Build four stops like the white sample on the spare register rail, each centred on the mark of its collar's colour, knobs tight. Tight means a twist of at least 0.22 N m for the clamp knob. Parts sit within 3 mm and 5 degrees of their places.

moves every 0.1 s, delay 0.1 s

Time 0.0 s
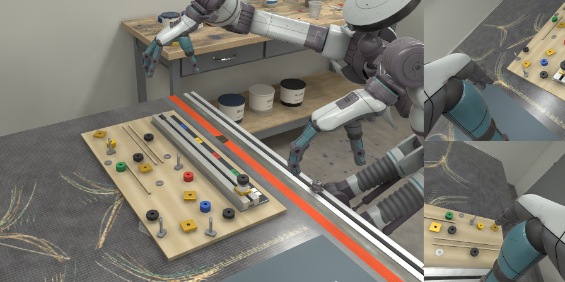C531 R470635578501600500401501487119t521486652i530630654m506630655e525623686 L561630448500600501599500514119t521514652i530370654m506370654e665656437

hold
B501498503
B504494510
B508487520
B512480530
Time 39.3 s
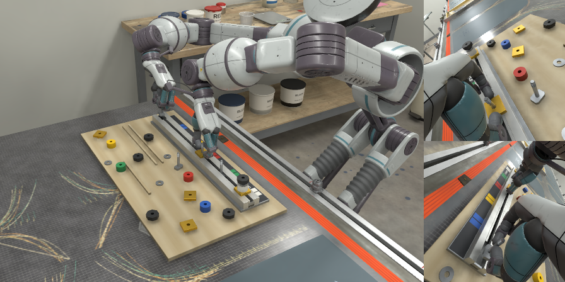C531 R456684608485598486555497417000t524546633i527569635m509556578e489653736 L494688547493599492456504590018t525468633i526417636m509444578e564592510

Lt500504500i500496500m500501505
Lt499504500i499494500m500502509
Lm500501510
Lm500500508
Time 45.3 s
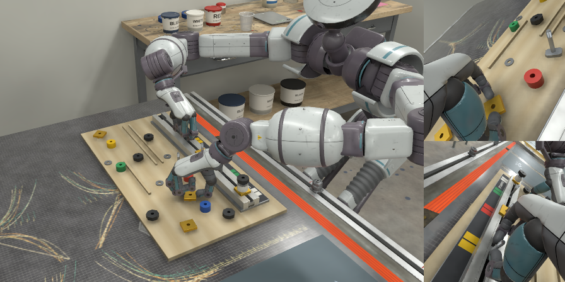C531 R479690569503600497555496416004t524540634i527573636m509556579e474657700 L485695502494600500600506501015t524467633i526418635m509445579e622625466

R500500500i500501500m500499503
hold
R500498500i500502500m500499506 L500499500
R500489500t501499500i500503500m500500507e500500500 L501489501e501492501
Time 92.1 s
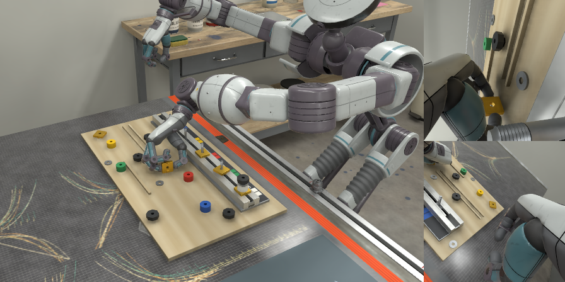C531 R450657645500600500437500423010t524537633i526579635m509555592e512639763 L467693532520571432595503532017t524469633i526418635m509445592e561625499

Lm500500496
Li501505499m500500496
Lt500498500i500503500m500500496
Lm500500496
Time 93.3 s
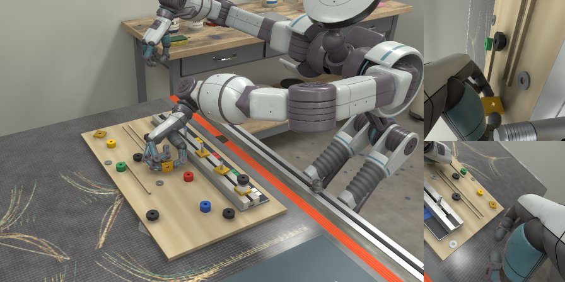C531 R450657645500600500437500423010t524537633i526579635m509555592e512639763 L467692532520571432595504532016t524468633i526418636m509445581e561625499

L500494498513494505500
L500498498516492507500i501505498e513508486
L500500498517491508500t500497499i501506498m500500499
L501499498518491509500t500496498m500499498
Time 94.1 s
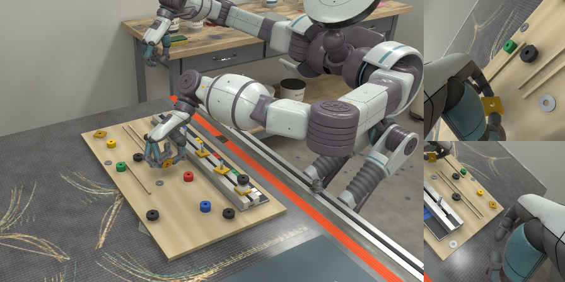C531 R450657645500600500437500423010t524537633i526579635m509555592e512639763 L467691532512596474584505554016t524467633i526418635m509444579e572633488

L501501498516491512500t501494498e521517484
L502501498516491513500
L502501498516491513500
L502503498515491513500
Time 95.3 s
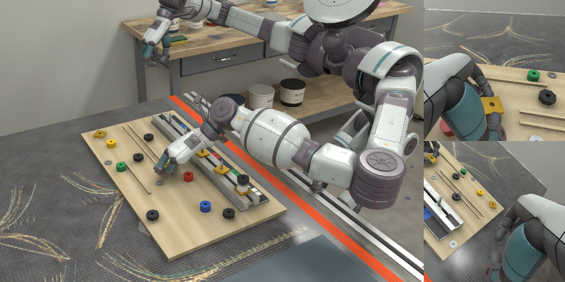C531 R450657645500600500437500423010t524537633i526579635m509555592e512639763 L466693533451583527554504584016t524467633i526418635m509444579e599659472

L501506500509493514500
L501509500505496509500
L500512500t500496498i501505498
L499509501t500498499i500502499
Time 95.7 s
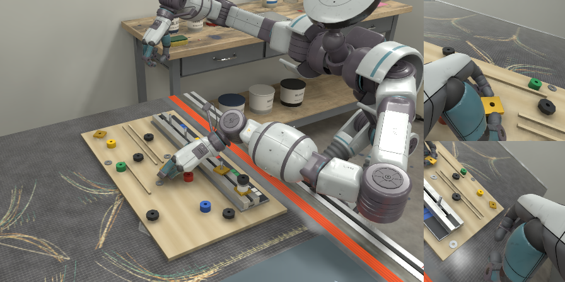C531 R450657645500600500437500423010t524537633i526579635m509555592e512639763 L466696533436571530546503589016t524467633i526418635m509444579e605669472

L500505501t500501500i500499500
hold
L499504500t499502501
Lt498503501i500500499
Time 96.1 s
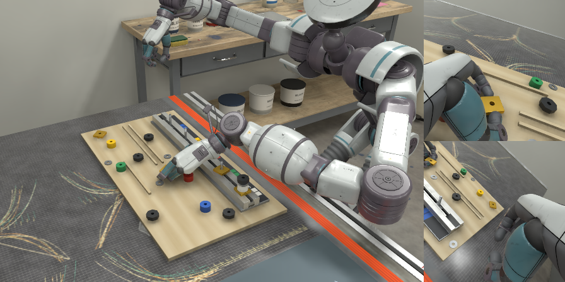C531 R450657645500600500437500423010t524537633i526579635m509555592e512639763 L466696533436570531546503589017t526467632i526416635m509444579e606671472

Lt498505501i499498499
Lt498508501i499493499m500501504
Lt497511504i498488502m500500507
Lt496514506i498491504m500500507
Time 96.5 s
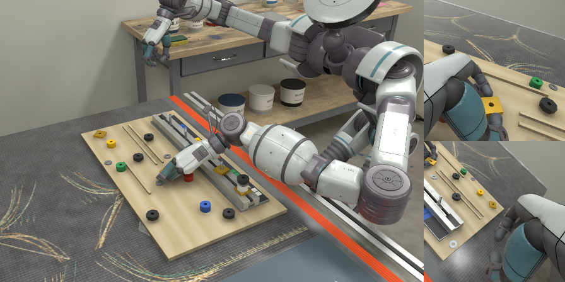C531 R450657645500600500437500423010t524537633i526579635m509555592e512639763 L466696533436570531546503589026t526473633i525409635m509445583e606671472

L500503501t496513506m500500507e499497500
L502501500t496510504i499497503m500501506e501496499
L504497498t496508503m500501505e503496498
L506494498i500500501e505496497
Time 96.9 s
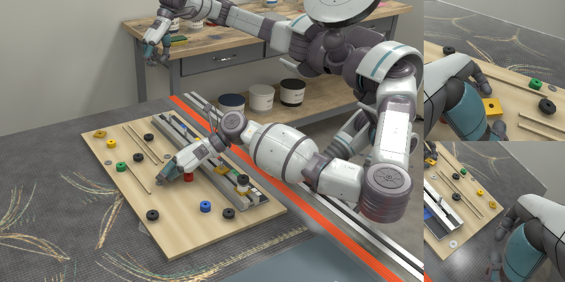C531 R450657645500600500437500423010t524537633i526579635m509555592e512639763 L466695533436570531546503589037t526482638i523404639m509446590e606669472

L506491498t495503502i500501499m500500502e505495497
L504493498t497499501i500502499e503496498
L501497499500500500500t501493497e501498499
Lt503493497
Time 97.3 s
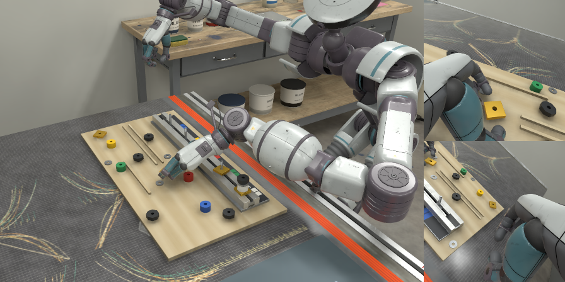C531 R450657645500600500437500423010t524537633i526579635m509555592e512639763 L468693532436570530546503589039t521485640i524405639m509446593e608668471

hold
R499499498500501500500t500498500i499502500 L500499500500501500500t502497497i501502497
R493496490500505500500t500495500i499506500 L501494499499504499500t501495496i501505497
R485494481500511500500t500492500i499509500 L502491497498510497500
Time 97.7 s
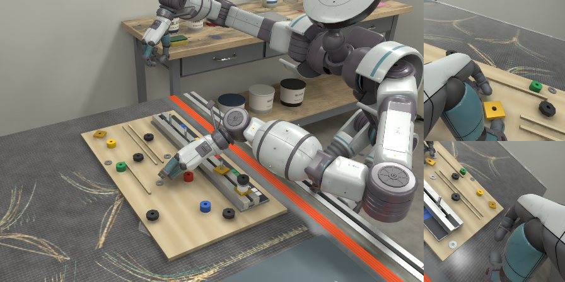C531 R450656644500600500436500423011t524536633i526580635m509555592e512639763 L468692532436571531547503588031t524478636i524407637m509446593e608667471

R476496470499517500500t500491502i499509500 L503493494495521493500t500497498i501504499
R471499463499520501500t500494501 L504497492493530490500t500498499e519470490
R472502463500520501500t500497500 L504496493492533491500t500498500e516468491
R475504467500518502500t500499499 L504496493491533493500t500499500e510471494
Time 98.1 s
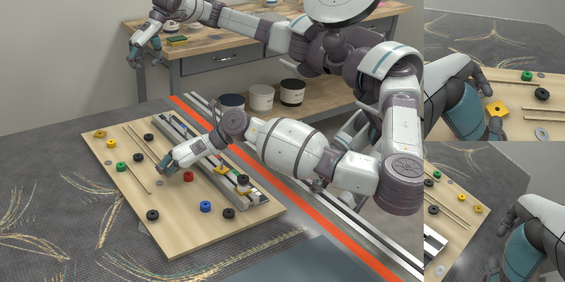C531 R440655631500600499419500441025t524526634i525590635m509555592e501638752 L470690531456580542573504568024t524473633i525412635m509446593e613660468

R477505470500517502500 L505497495491532494500t500498499i500502499m500500499e504473497
R478506471500517502500 L505496495490532496500t500499500i500501500m499500500e499474499
R478508471500516502500e478496465 L505497496490531497500i499499500
R477511470500516502500e479497464 L504499496489532497500i500499501
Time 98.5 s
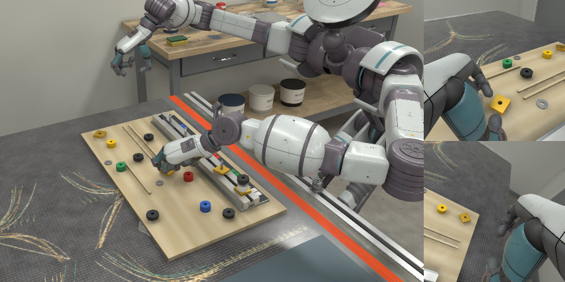C531 R429658617499600500406499465026t524526633i525591635m509555592e487636734 L474690529486589542597504523022t524472633i525413635m508446593e614647466

R476511470500517502500e480495462 L505499496488533499500
R476515469500518502500 L506499497488535500500m501500500e484508505
R475518467500519502500 L507499498487537502500e481525507
R473524465500519502500 L508500498486541504500e480525508
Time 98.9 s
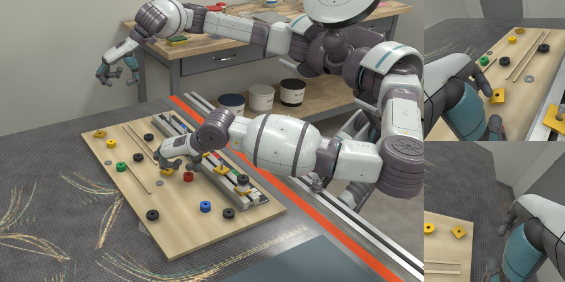C531 R420662606498600500401498487026t524526633i525591635m509555592e481634721 L477689527502595530598504480023t524472633i525412635m508446593e610647468

R472530465501519502500 L509501497486542506500e481517508
R474537467501519502500 L510500497487542508500e484509507
R479543472500516502500 L510502498490537508500e489506505
R484549478500512502500 L508502498493530507500
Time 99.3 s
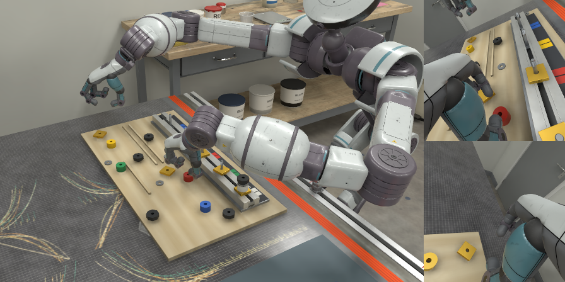C531 R409676592497600501401496514026t524526633i525591635m509555592e474637700 L481689525502600508569504428023t524472633i525412636m509446593e603655470

R489546486500508502500 L505502499496519504500
R494540493500504501500 L502501500498508502500
R498526498500502501500e500509498
hold
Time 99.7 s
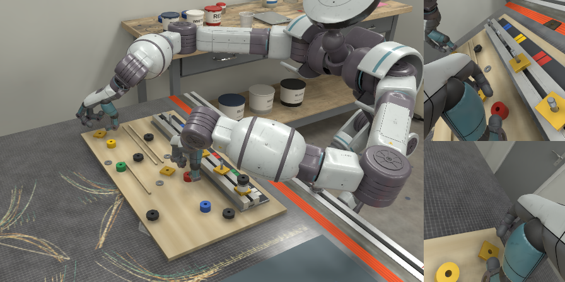C531 R405693587496600502403495523026t524526633i525591635m509555592e471645690 L482690524497600503551504414023t524472633i525412636m509446593e600656472

hold
hold
R499501500
hold
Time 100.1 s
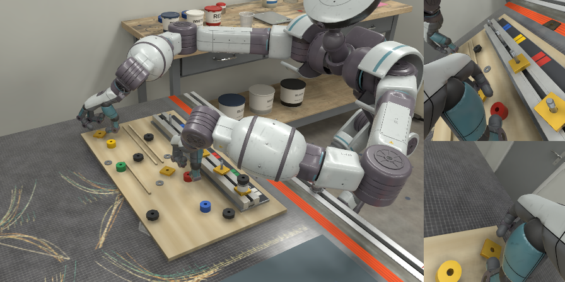C531 R406694587495600502403495524026t524526633i525591635m509555592e472645690 L482690525498600503551504414023t524472633i525412636m509446593e600656472

R500502500 L500502500
R500508501 L501508500
R500514501 L500514499t500498500i500503500
R499515500 L500516499t500495500i500505500
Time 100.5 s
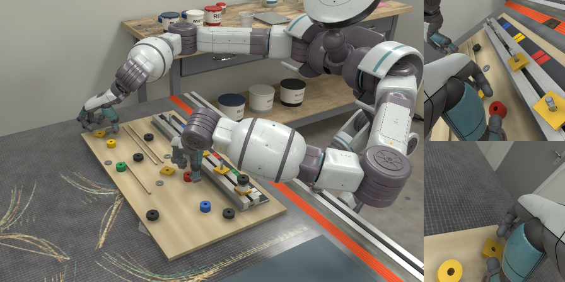C531 R405697587495600502403495524026t524526633i525591635m509555592e472646690 L482692525498600503551503414022t524472633i525412636m509446593e600657472

R500512500 L500513500i500505500
L500507500i501505500
R500506501 Lt500498500i501505500
Lt500498500i500501500
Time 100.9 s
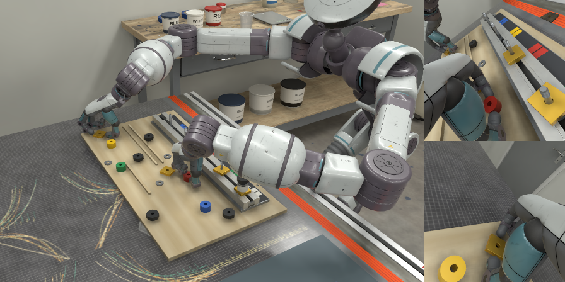C531 R406699587495600502403495524025t524527632i525591635m509555592e472648690 L482696524498600503551504414014t524467633i526419636m509446593e601660472

Lt500501499i500501499
Rt501498502 Lt500499499i500503498m500500497
Lt501498499i501505498m500501496
Lm500501496
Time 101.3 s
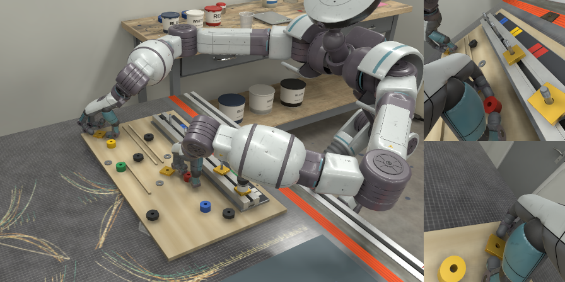C531 R406699587495600502403495524025t524527632i525591635m509555592e472648690 L482697524498600503551504414014t524467633i526420635m509446591e601660472

Lt500496499i501505499m500500496
Rt500497502 Lm500500496
Lt500496499m500500496
R499505500t500500502i500498500 Li501505498m500500496
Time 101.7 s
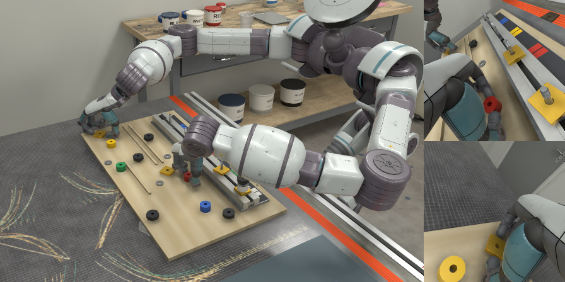C531 R405699587495600501403495524025t524526633i525591635m509555592e472648690 L482696524498600503551504414012t525466633i526420635m509446585e601660472

R500503500t500504501i501495500
R500502500 Lm500500496
R499502500t500504500i500495500
Rt500503500i500495500
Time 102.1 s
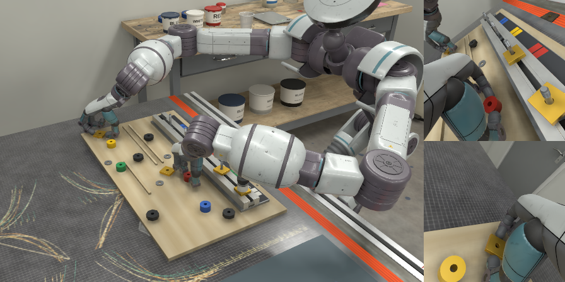C531 R406699587495600502403495524020t524530633i525585635m509555592e472648690 L482696524498600503551504414012t525466633i527420635m509446580e601660472

Ri500495500 Lm500498498
Rt500502500i500499500
Rt500499500i500499499
Rt501502499i501497498m500500497
